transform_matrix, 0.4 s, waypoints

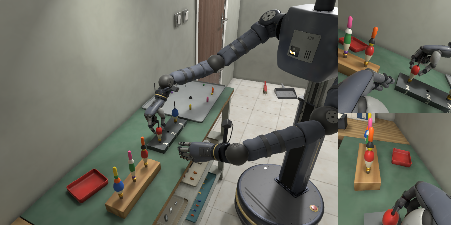R 741 -175 93, -1 38 -93, 99 10 3, 13, tips 16 27 124, 15 67 125, 6 45 63, -10 43 56, -22 42 51. L 665 14 111, -30 -79 -54, -92 38 -4, 96, tips 15 12 123, 21 -106 124, 4 -106 125, -12 -107 122, -28 -104 102. Base. Camera 1077 660 755, -36 -76 -54, -89 46 -5
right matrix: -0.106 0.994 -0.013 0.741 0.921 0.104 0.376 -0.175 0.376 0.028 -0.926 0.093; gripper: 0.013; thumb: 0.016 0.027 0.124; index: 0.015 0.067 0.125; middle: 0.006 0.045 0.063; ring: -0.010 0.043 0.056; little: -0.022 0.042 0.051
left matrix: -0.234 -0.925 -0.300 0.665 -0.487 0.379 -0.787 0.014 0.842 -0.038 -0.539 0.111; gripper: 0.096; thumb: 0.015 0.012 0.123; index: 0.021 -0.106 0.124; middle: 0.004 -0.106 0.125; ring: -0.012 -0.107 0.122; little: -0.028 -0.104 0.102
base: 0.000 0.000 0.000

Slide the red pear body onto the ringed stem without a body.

right matrix: -0.106 0.994 -0.012 0.741 0.921 0.103 0.376 -0.175 0.375 0.029 -0.927 0.092; gripper: 0.000; thumb: 0.016 0.036 0.123; index: 0.016 0.058 0.123; little: -0.021 0.042 0.051
